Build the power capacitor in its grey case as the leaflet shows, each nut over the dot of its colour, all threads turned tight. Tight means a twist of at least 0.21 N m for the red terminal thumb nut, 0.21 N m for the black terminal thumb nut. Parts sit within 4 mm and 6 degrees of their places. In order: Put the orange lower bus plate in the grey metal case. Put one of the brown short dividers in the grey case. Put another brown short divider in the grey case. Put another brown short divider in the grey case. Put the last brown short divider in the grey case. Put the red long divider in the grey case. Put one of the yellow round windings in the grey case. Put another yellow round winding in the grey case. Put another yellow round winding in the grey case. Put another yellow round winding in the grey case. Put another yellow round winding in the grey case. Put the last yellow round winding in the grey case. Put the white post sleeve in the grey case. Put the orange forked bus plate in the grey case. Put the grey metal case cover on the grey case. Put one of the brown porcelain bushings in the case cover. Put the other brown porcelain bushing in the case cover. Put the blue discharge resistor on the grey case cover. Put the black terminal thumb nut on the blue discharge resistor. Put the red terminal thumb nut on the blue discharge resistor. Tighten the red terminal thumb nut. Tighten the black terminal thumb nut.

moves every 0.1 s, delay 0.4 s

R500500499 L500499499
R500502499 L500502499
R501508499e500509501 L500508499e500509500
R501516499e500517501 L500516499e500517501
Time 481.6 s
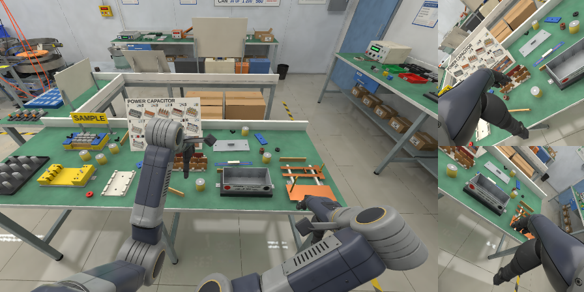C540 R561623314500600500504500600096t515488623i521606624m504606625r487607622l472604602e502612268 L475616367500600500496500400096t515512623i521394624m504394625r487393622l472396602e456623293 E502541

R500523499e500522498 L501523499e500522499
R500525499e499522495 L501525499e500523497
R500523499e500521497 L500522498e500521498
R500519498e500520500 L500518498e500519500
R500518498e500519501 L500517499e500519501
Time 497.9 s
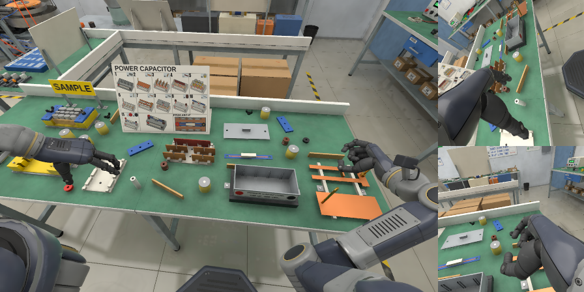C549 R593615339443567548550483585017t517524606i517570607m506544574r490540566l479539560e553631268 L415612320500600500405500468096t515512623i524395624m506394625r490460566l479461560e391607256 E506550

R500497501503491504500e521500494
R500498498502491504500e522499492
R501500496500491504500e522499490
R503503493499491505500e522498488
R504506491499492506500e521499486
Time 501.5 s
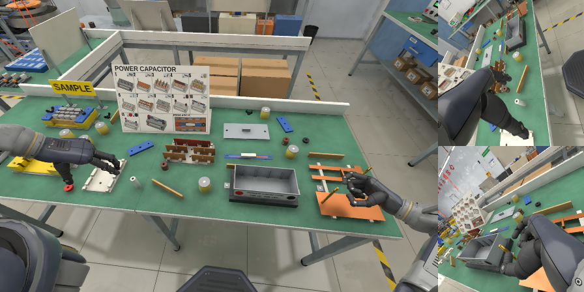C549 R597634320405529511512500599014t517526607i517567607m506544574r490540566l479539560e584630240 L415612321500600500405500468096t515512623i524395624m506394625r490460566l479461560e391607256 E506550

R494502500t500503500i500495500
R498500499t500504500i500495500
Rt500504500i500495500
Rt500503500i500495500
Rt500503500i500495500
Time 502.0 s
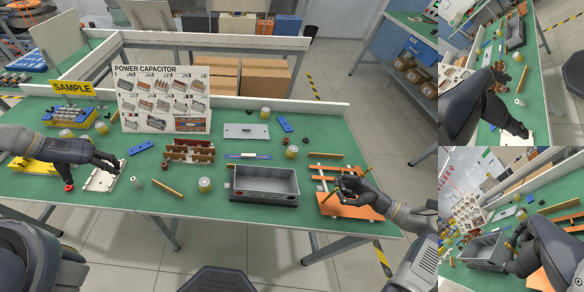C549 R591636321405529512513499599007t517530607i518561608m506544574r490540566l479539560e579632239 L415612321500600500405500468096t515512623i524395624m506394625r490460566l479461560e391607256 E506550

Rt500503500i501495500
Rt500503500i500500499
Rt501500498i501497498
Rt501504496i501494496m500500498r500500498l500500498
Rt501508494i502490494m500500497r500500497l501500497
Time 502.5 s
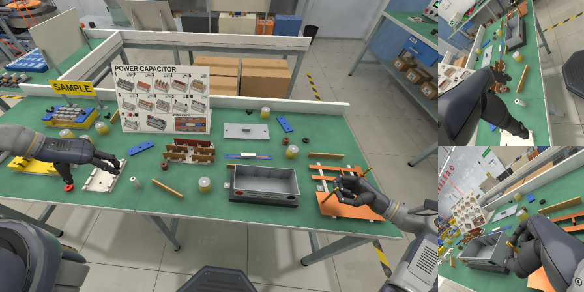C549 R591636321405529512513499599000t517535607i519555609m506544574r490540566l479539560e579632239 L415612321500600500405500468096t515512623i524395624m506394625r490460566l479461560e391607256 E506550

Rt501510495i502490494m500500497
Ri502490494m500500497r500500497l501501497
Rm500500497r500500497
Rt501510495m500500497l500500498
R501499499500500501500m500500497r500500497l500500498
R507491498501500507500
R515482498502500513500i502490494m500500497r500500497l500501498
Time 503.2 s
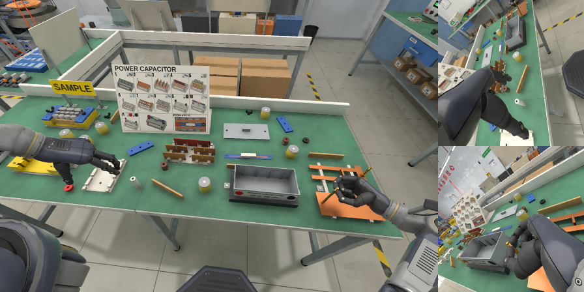C549 R591636321405529512512499599000t518536606i519553608m506544570r490540563l479540556e579632239 L415612321500600500405500468096t515512623i524395624m506394625r490460566l479461560e391607256 E506550

R520478497502500517500
R522478497502500519500m500500497r500501498l500501498
R524478497502500519500e518492503
R524479496502500518500
R526479496502500518500m500501498r499501499l500501499
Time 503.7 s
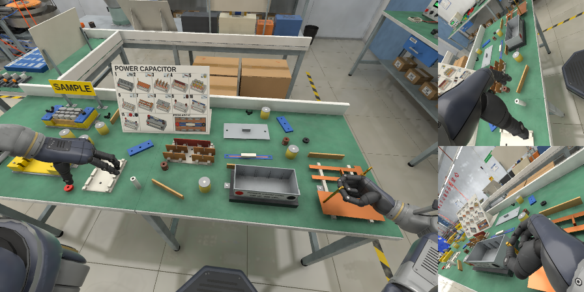C549 R595631321402516512512500599000t518536606i519553608m506544566r491540559l479540553e584630240 L415612321500600500405500468096t515512623i524395624m506394625r490460566l479461560e391607256 E506550

R527479496502500518500
R526478497502500517500
R520475497502500514500r500501499
R507467498501500508500
R494459499
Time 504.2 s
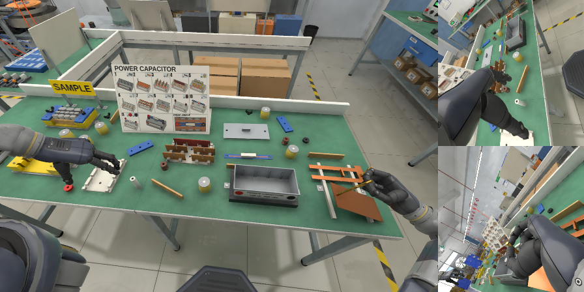C549 R608618319403480512512501599000t517536606i520553608m506544563r490541557l478542551e593626244 L415612320500600500405500468096t515512623i524395624m506394625r490460566l479461560e391607256 E506550

R486456500e493504494
R481458501e492504494
R473464503e487507496
R465471506
R459481508
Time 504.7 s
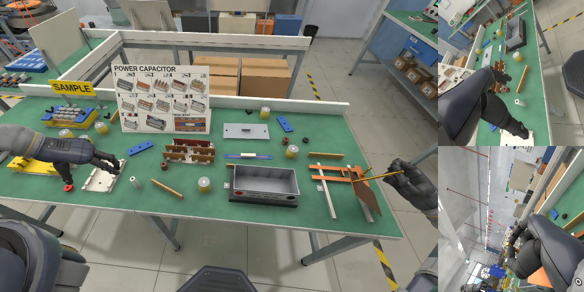C549 R613600319408464512512501599000t517536606i520553608m506545562r490542556l478542551e592626244 L415612320500600500405500468096t515512623i524395624m506394625r490460566l479461560e390607256 E506550

R455490508
R454496509
R454498509
R455499510
R455500510
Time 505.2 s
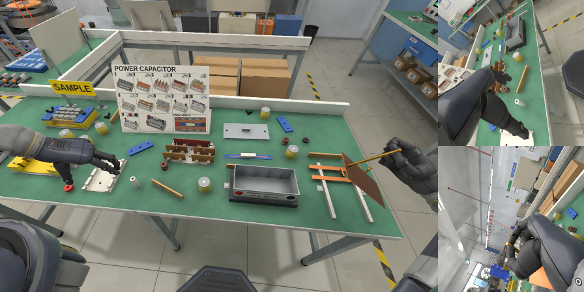C549 R598586322408464512512501599000t517536605i520553608m506545562r490542556l478542551e585630243 L415612320500600500405500468096t515512623i524395624m506394625r490460566l479461560e390607256 E506550

R454500510t503510496r500501500
R454499510500501500500
R455499510
R457500509
R466501507
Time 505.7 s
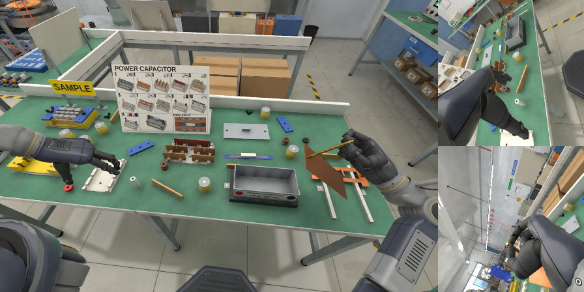C549 R571585328408463512512501599000t517536605i520553608m506545562r490542556l478542551e566635241 L415612320500600500405500468096t515512623i524395624m506394625r490460566l479461560e391607256 E506550

R475502506
R481503505
R484503504
R484503503
R485503501
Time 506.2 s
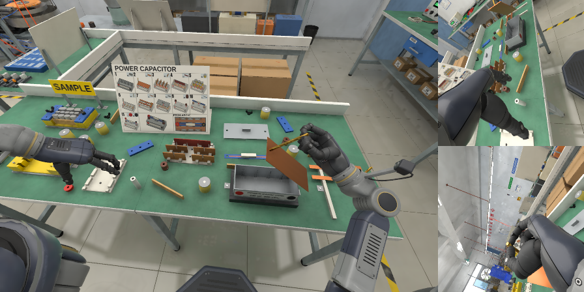C549 R549586334408463513513501599000t517537606i520553608m506545562r490543556l478542551e557636239 L415612320500600500405500468096t515512623i524395624m506394625r490460566l479461560e391607256 E506550

R491502500
hold
hold
Rt504510495
hold
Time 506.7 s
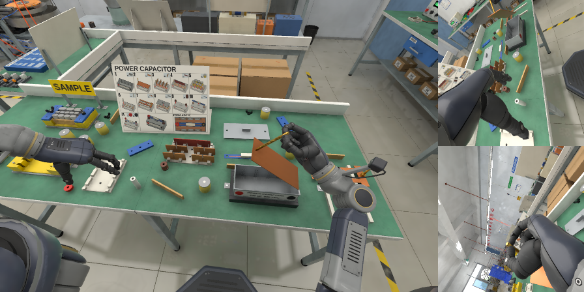C549 R540588337408463513513501599000t517537606i520553608m506545562r490543556l478542551e554636237 L415612320500600500405500468096t515512623i524395624m506394625r490460566l479461560e391607255 E506550

hold
R501498498
hold
R501499498
hold
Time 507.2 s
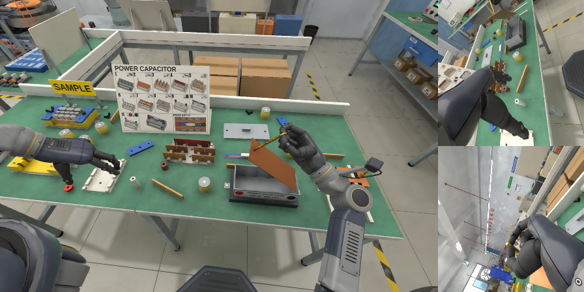C549 R540588337408463513513501599000t518537606i520553608m506545562r490543556l478542551e554636237 L415612320500600500405500468096t515512623i524395624m506394625r490460566l479461560e391607256 E506550

hold
hold
R500500498
R500501498
R500501498
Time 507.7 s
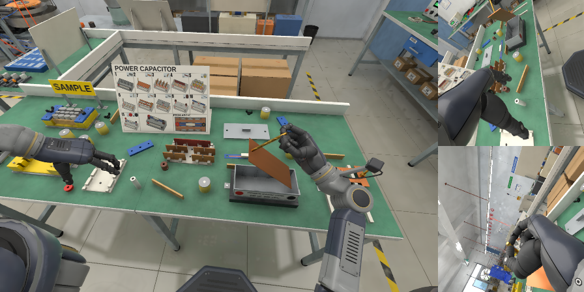C549 R540588336408463513513501599000t518537606i520553608m506545562r490543556l478542551e554636237 L415612320500600500405500468096t515512623i524395624m506394625r490460566l479461560e391607256 E506550

R500501498
R500502498
R500502497
R500501497
R500502498
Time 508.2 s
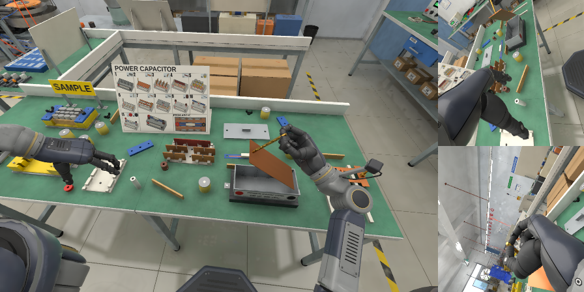C549 R540589336408463513513501599000t518537606i520553608m506545562r490543556l478542551e553636237 L415612320500600500405500468096t515512623i524395624m506394625r490460566l479461560e391607256 E506550

R500504498
R501506498
R502508498
R502508499
R501504499
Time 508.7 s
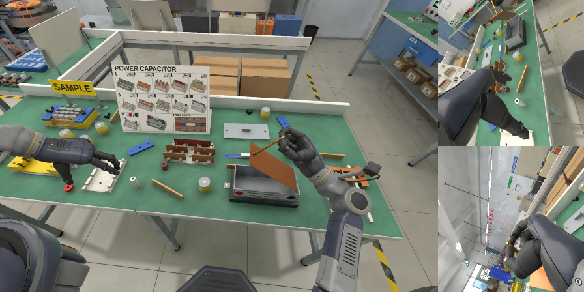C549 R539591336408463513513501599000t518537606i520553608m506545562r490543556l478542551e551636236 L415612320500600500405500468096t515512623i524395624m506394625r490460566l479461560e391607256 E506550

hold
R500499498
hold
hold
R501503499
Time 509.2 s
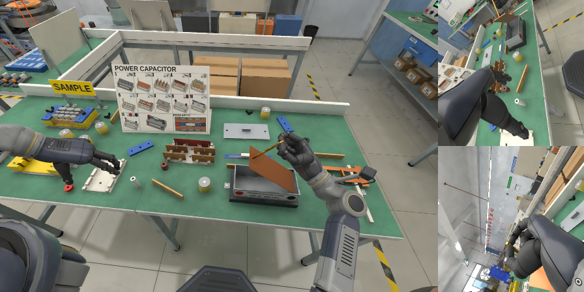C549 R540595336408463513513501599000t518537606i520553608m506545562r490543556l478542551e550636236 L415612320500600500405500468096t515512623i524395624m506394625r490460566l479461560e391607255 E506550

R502507499500499499500
R502509499
R502509499
R502509498
R501508498500499500500
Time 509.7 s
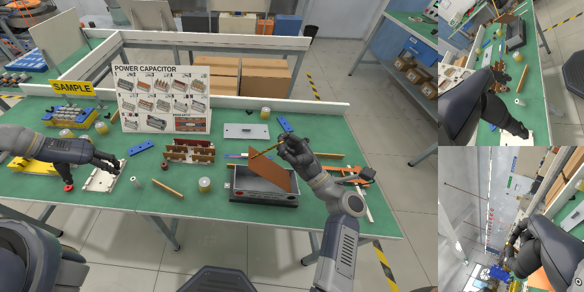C549 R540597336408464512513501599000t518537606i520553608m506545562r490543556l478542551e550636236 L415612320500600500405500468096t515512623i524395624m506394625r490460566l479461560e391607256 E506550

R501508499
R501508499
R501505499
hold
hold
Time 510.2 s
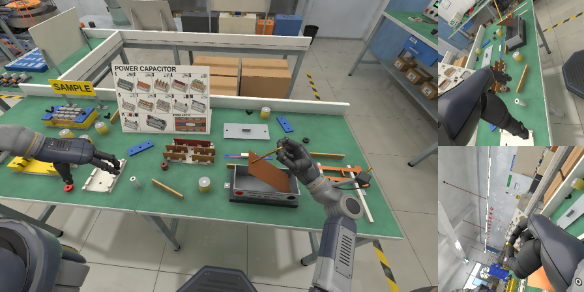C549 R541602336408464511512501599000t518537606i520553608m506545562r490543556l478542551e549636235 L415612320500600500405500468096t515512623i524395624m506394625r490460566l479461560e391607256 E506550

Rt503509496i502490493
R501498498
hold
R501502499500500499500
R500508501499500498500
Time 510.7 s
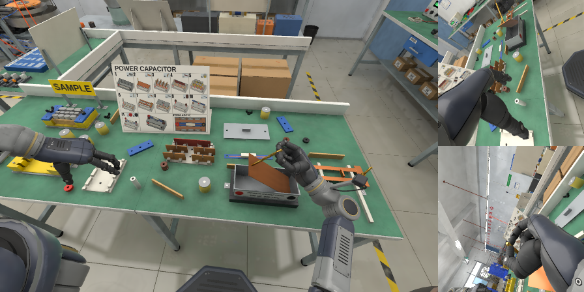C549 R541604336407464511511501599000t518537606i520553608m506545562r490543556l478542551e549636235 L415612320500600500405500468096t515512623i524395624m506394625r490460566l479461560e391607256 E506550

R499512501498499497500
R497512501498499496500
R495511501499500495500
R492509500499500493500
R489508500499500491500
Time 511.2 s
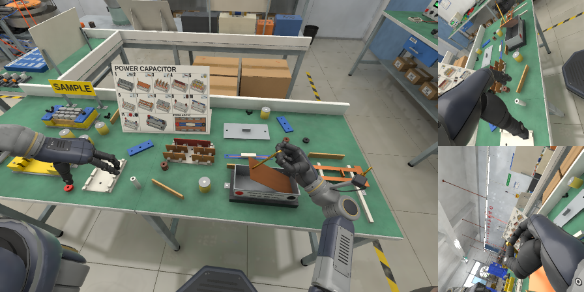C549 R541607336407466511511502599000t519536606i519553608m506545562r490543556l478542551e550636236 L415612320500600500405500468096t515512623i524395624m506394625r490460566l479461560e391607256 E506550

R486509500499500489500
R484511500499500488500
R483515500498500487500
R483515501499500486500
R483516501499500486500
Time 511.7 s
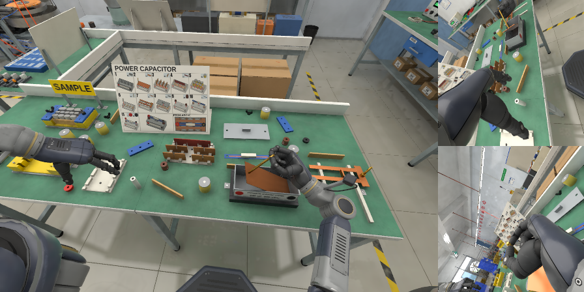C549 R536613337403478512511503599000t519537606i519553608m506545562r490543556l478542551e549636235 L415612320500600500405500468096t515512623i524395624m506394625r490460566l479461560e391607256 E506550

R485516501498500487500e494499499
R486516500498500487500e494499499
R488514500499500488500
R490513500499500490500
R492511500499500492500
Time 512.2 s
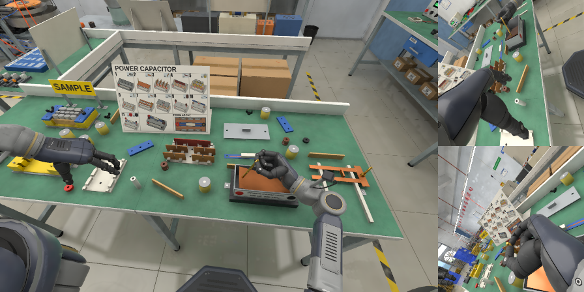C549 R526623338401503512512503599000t519536606i519553608m506545562r490543556l478542551e547635234 L415612320500600500405500468096t515512623i524395624m506394625r490460566l479461560e391607256 E506550

R493510500499500493500
R493510499499500492500
R493511499499500492500
R495508499500500494500
R498503499t501509496
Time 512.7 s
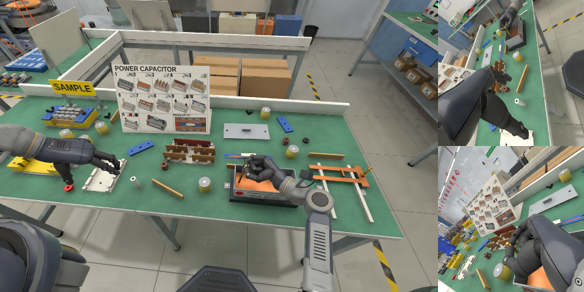C549 R520632339403522511512503599000t519536606i519553608m506545562r490543556l478542551e546635233 L415612320500600500405500468096t515512623i524395624m506394625r490460566l479461560e391607256 E506550

hold
hold
Rt501505498i501494496 L513504508500494500500t500492501i500511501m500508500e498498498
R501498499t501500500i500499500 L526510518500487500500t500488501i500515501m500512500e500501500
Rt501498500i500501500 L536514524500482500500t500488501i500513500m500512500e507509506
